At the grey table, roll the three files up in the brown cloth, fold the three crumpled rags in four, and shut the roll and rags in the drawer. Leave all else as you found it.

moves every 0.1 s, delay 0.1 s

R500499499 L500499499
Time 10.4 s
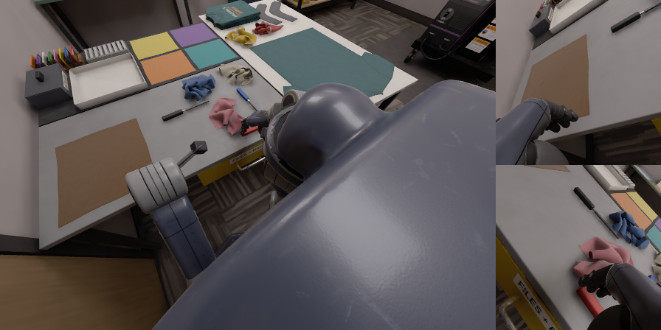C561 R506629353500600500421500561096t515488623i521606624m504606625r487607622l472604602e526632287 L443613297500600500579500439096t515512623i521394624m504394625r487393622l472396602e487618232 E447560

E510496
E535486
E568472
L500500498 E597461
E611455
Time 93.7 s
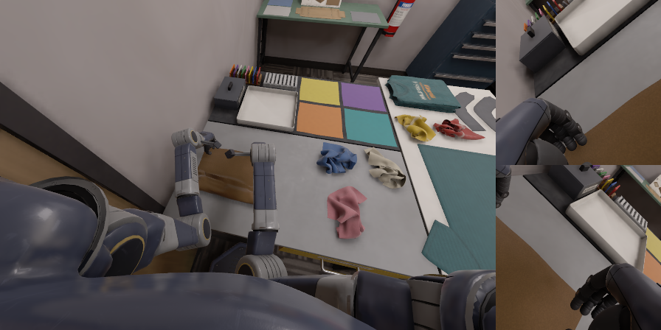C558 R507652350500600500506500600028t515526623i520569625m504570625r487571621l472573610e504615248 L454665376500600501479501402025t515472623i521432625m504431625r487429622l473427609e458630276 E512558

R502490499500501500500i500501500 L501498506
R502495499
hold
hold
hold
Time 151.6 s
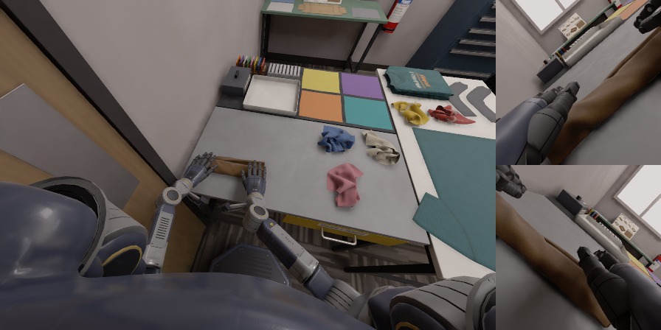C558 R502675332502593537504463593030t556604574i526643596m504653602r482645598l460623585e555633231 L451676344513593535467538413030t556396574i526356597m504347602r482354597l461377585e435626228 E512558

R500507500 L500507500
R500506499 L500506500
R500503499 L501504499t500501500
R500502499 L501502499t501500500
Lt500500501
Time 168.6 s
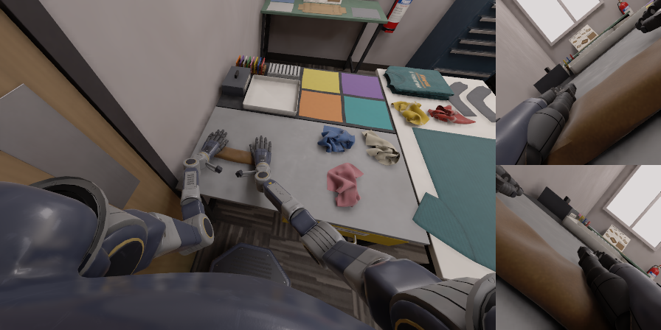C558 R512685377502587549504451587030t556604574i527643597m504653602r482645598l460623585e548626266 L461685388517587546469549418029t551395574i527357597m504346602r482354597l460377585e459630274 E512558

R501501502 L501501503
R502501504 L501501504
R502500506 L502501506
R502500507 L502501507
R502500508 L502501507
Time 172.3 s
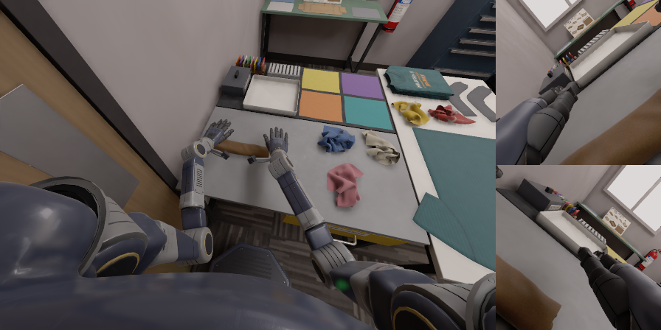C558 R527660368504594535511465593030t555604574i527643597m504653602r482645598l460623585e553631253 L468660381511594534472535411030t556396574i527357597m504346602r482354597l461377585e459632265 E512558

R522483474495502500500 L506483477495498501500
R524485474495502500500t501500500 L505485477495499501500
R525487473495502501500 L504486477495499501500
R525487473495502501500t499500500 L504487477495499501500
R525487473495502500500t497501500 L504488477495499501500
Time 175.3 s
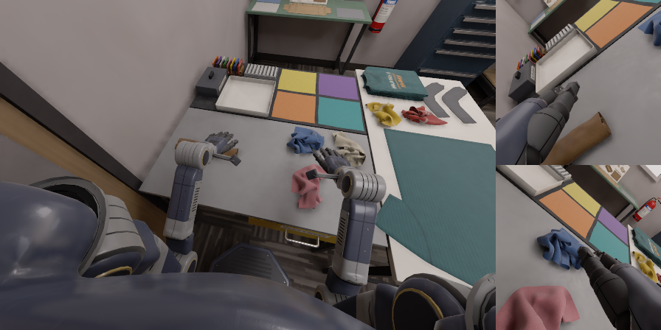C558 R566639325502600509521491597029t556604574i527643597m504653602r482645598l460623585e551633231 L474639345502600509478509403030t556396574i527357597m504346602r482354597l460377585e449633254 E512558

B514445500
B513451500
B511458500
B509467500
B506478500
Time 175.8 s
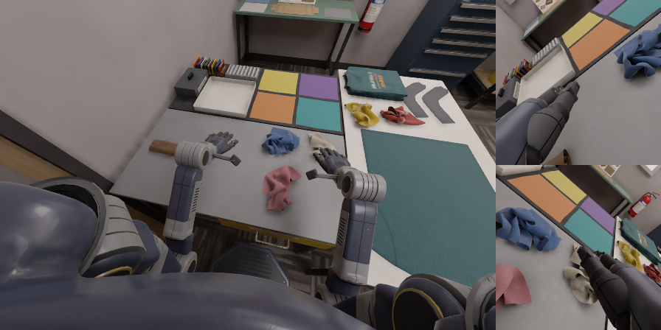C558 R565639324502600509521491597029t556604574i527643597m504653602r482645598l460623585e549633231 L473639345502600509478509403030t556396574i527357597m504346602r482354597l460377585e448633254 E512558

B503489500
hold
hold
hold
hold
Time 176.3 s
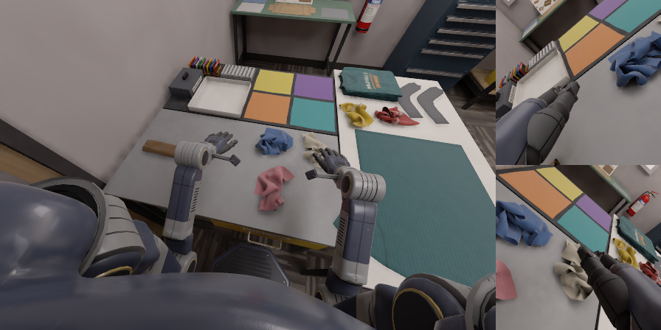C558 R565638324502600509521491597029t556604574i527643597m504653602r482645598l460623585e551633231 L474639345502600509478509403030t556396574i527357597m504346602r482354597l460377585e449633253 E512558

hold
Lt503502501i499502501m500502501
Lt518519512i496509510m499523517r501507506l500501502
Lt521547530i492522519m499573520r503548524l501518514
Lt499574543i491531522m501599485r506590506l511561515
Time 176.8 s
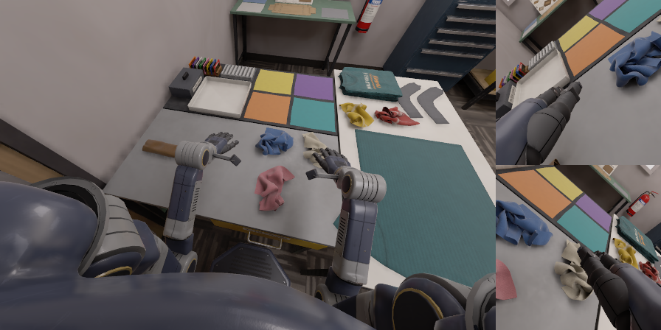C558 R566639325502600509521491597029t556604574i527643597m504653602r482645598l460623585e550633231 L474639345502600509478509403030t562401578i525360601m504354609r482357600l460377585e449633254 E512558

Lt455588538i493528516m503576454r507589464l517578484
Lt445569519m502532456r505550448l513556460
Lt461539502r502513467l511519466
Lt484517497m500501494
Lt493507498r500500494l502500494
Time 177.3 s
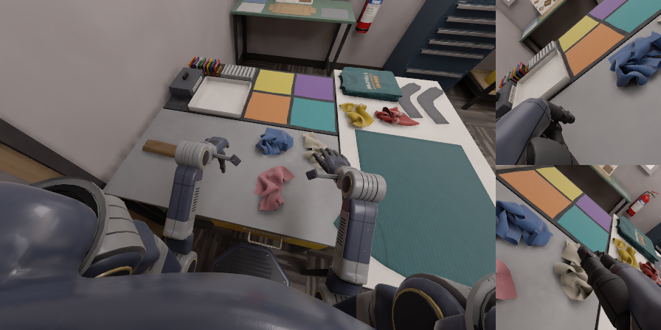C558 R566639325502600509521491597029t556604574i527643597m504653602r482645598l460623585e550633231 L474639345502600509478509403066t525506625i515394624m506457577r490460572l478461566e449633254 E512558

Rt503498501i499499501m500499501 Lt493502499l501500495
Rt519481512i496491510m499481514r501491508l500499501 Lr500500498l500500497
Rt521452530i491481517m499428521r502454523l502482513 Lr500500499
Rt499425544i490473520m501400488r506411505l511440515
Rt456412538i493472517m503421458r507413464l517422484
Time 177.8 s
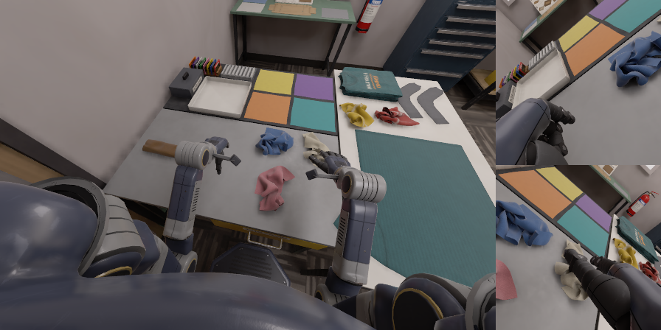C558 R566639325502600509521491597029t573584588i522634607m503622621r483628611l461618591e550633231 L474639345502600509478509403071t515512623i515395624m506457575r490460566l479461560e449633254 E512558

Rt446432519m502466458r505449450l513444461
Rt460461503l511481463
Rt484483497m500498493l505498484
Rt491493498m500500495r500500494l501499495
Rt494498499
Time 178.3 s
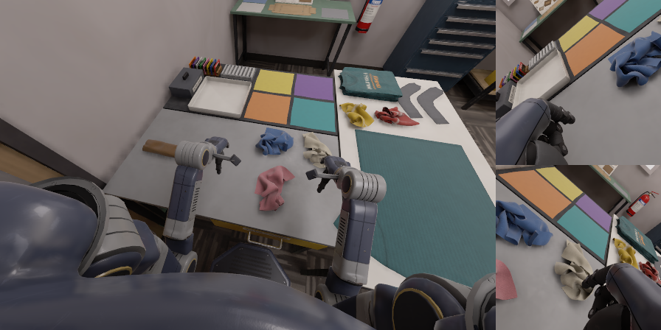C558 R566639325502600509521491597069t522490624i515606623m506543578r490540570l479539562e550633231 L474639345502600509478509403071t515512623i515395624m506457575r490460566l479461560e449633254 E512558

Rr500500498l500500499
Rt498500500r500500499
E491502
E472505
E454508
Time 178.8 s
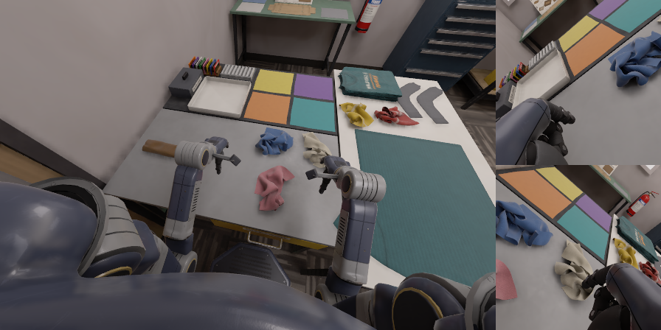C558 R565639325502600509521491597072t515488623i515606623m506543574r490540566l479539560e551633231 L473639345502600509479509403071t515512623i515395624m506457575r490460566l479461560e449633253 E512558

E452508
hold
hold
hold
hold
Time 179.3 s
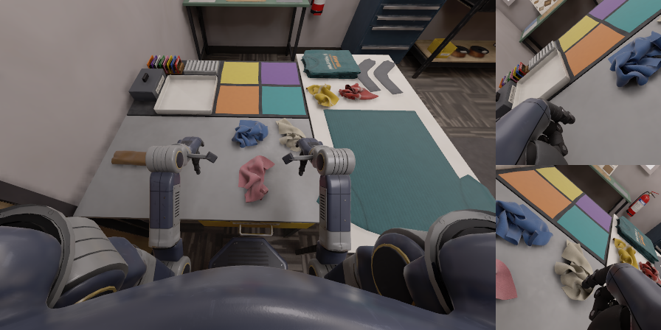C560 R546638337500600509501491600072t515488623i515606623m506543574r490540566l479539560e550632242 L452638338500600509498509400071t515512623i515395624m506457575r490460566l479461560e446632244 E500560

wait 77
Rt500501500i500498501 Lt500498501i500501500
R498500500500498500500t500509501i500484502 L502500498t501485502i500509502
R496502501500496500500t500512501i500482502 L505502498t501483501i500512501
R494504504500493500500t500514500i500487500 L509504498t500488500i500515501
R492505506499491500500t500513500i500490500 L513506497499500500500t500490500i500512500
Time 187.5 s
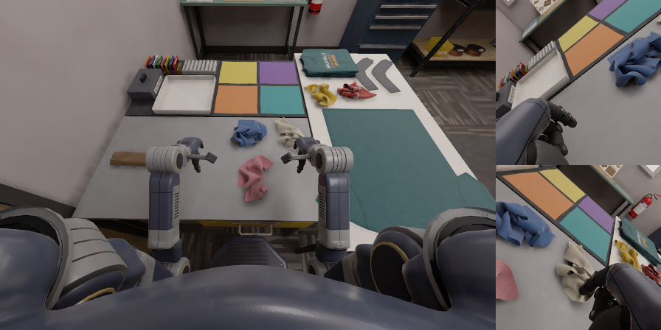C560 R545639338500600509498491600056t515496624i515591626m506543574r490540566l479539560e550632243 L453639338500600509499509400054t516499625i515404625m506457575r490460566l479461560e446632243 E500560

R490506508499488499500t500513500i500488500 L517507496t500486500i500512500
R489508509499486499500t500514500i500488500 L519508495499500500500t500486500i500511500
R488509509499486500500t500512500i500488500 L519508495499500500500t500489500i500512500
R488508509499486500500t500510500i500495500 L519508496499500500500t500491500i500512500
R488508509499486500500t500508500i500495500 L520508496498500500500t500498499i500505499m500500499
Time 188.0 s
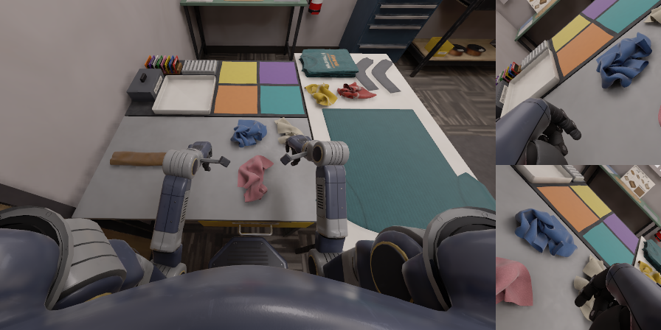C560 R539643342499600507475493597026t515517624i515574626m506543574r490540566l479539560e551633248 L462643336500600507499507400026t515481625i515424626m506457575r490460566l479461560e443632241 E500560

R487508509499486500500t500505499i500490498m500500499r500500499l500500499 L520508496t501484496i502517496m500500497r500499498l500499498
R487508509499486500500t500501500i500497500m501500500r500501500l500501500 L519508496499500500500t500499500i500502500m501500500r500499500l501500500
R487508509499486500500t500505499i500494499 L519509495499500500500t501490498i501511498m500500499r500500499l500500499
R488508509499486499500t501516496i502486496m500500498r500500497l500500498 L520508495499500500500t499505502i498494502m500500502r500500501l500500501
R488508508499486499500t500500501i500502500m499500501r500499500l500499500 L520508495499500500500i499495501
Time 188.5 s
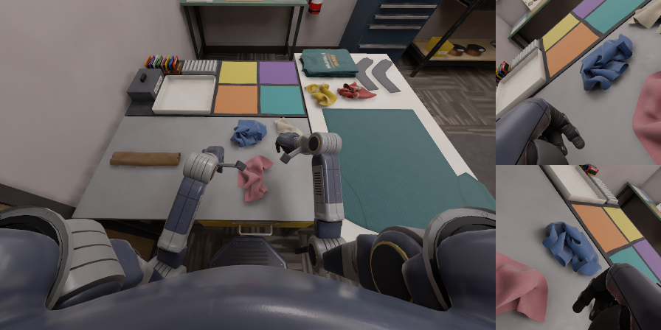C560 R532648348498600504450496586014t515525624i516566625m507543574r490541566l479540559e552632256 L473648334500600504499504400009t516471623i516437624m506457573r490459565l479461559e442632242 E500560

R488508508499486500500i499508502 L519509496499500500500
R488509508500487500500 L518510496499500500500
R489511508500489500500 L516511496499500500500
R490513506499490500500t500499500 L514513496
R492516504500492500500 L512516496
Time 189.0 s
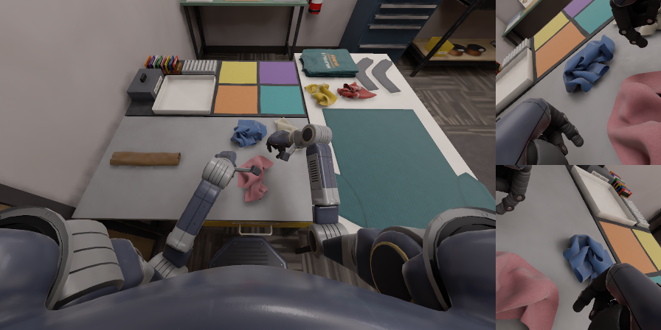C560 R526653353499600502429498571015t515526625i515568626m506543575r490540566l478539559e553630265 L483653332500600502499502400015t515474625i515432625m506457574r490459566l479461560e443632243 E500560

R494517503500495500500 L509518497
R496517502500497500500 L507517497
R497514502501498500500 L506514497
R498510501501498500500 L504510498
R498506500 L502506498
